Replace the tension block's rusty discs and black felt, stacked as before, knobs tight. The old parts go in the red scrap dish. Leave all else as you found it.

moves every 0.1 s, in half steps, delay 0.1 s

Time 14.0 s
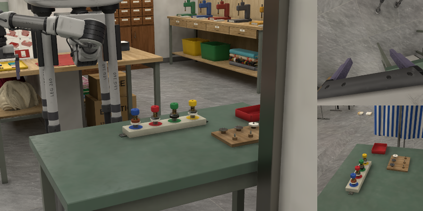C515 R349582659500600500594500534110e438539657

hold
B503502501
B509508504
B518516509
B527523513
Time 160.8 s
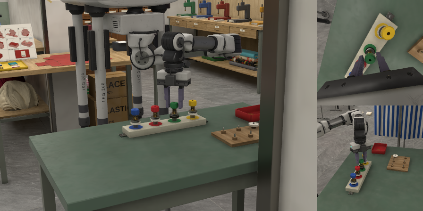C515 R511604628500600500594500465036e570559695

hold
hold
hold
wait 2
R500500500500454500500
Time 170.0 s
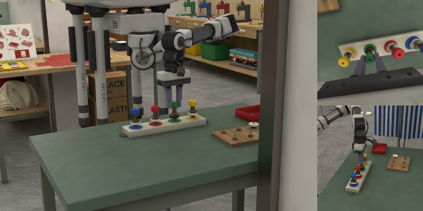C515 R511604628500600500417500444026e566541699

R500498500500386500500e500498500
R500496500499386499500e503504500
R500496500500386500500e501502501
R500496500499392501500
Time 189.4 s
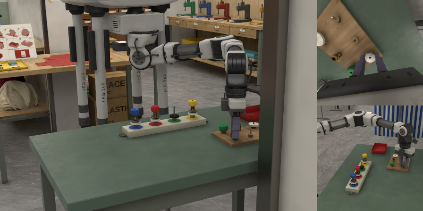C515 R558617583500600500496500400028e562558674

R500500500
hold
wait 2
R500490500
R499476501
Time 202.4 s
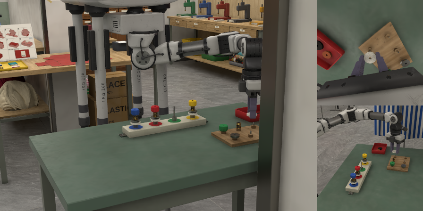C515 R575607611500600500496500400033e571557701

R408448525e498478518
R396470528e500488517
R392488526
R392496526
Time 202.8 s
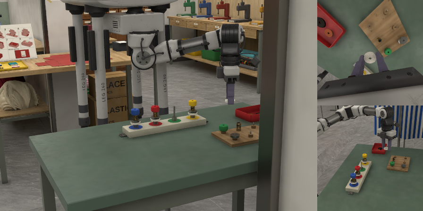C515 R556597616501600499496500400033e570552705

R393502527
R393502527
R391502527
R392502526
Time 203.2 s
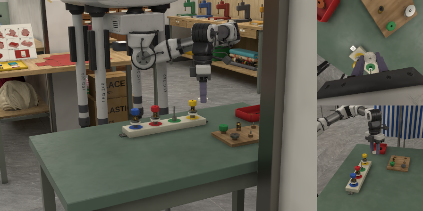C515 R533597622501600500496500400033e570549705

R400506523
R415510521
R443516516
R469520508
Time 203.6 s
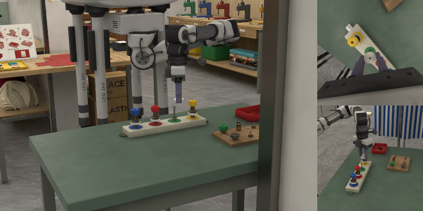C515 R514599627501600500496500400033e568545700

R489516503
R496508501
hold
hold
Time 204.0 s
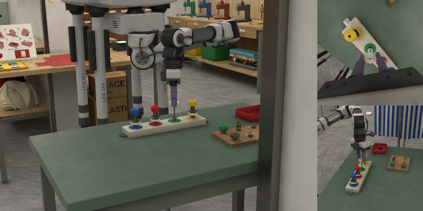C515 R511601628500600500496500400033e568546698

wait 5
R499504499
R499508499
R500508500
R500508500
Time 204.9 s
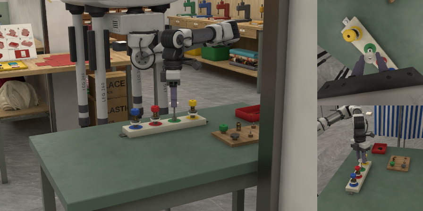C515 R511602627500600500496500400033e568546698

R500510500
R500514500
R500520500e504516499
R500528500
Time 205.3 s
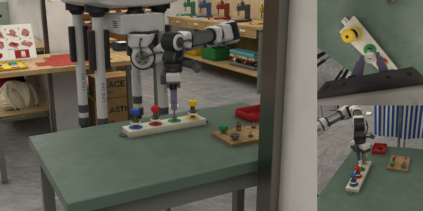C515 R511605628500600500496500400033e568547698

R500534500
R500538500
R500530500
R500516500
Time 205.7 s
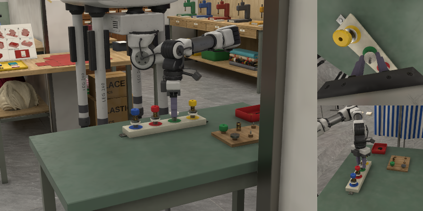C515 R511612627500600500496500400033e569551697

R500508500
R500506500500500500510
hold
hold
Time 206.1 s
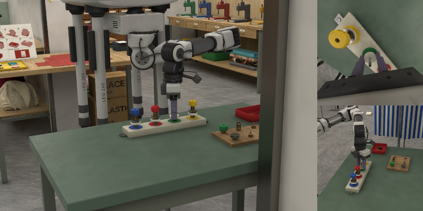C515 R511614628500600500496500400033e569552697

hold
hold
hold
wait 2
R500490500
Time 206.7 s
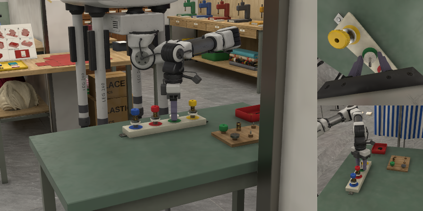C515 R511614628500600500496500400043e569552697

R500478500
R500458500
R501444499
R506444494
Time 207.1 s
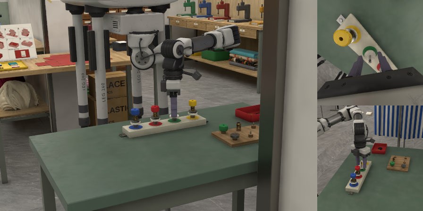C515 R511609628500600500496500400043e569550697

R513456488
R532476470
R551492452e502512487
R565500438
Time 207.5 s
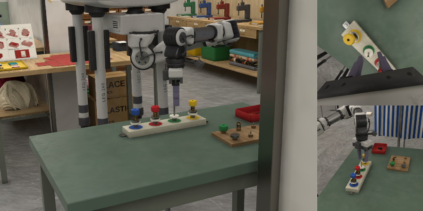C515 R514600624500600500496500400043e567546697

R572500431
R572500428
R575500428
R575500428
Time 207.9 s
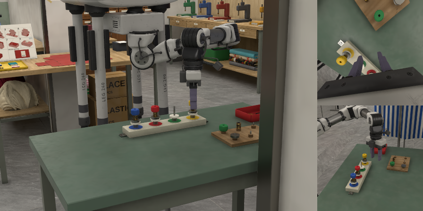C515 R529600610500600500496500400043e567549692

R577502427
R575508425
R572518428
R568538435
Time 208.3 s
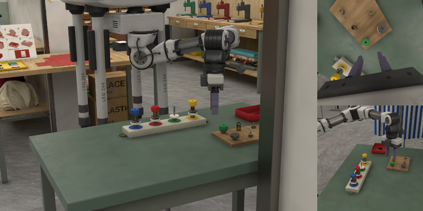C515 R545600595500600501496501400043e564550683

R559552443
R539544463
R519528479
R506512492
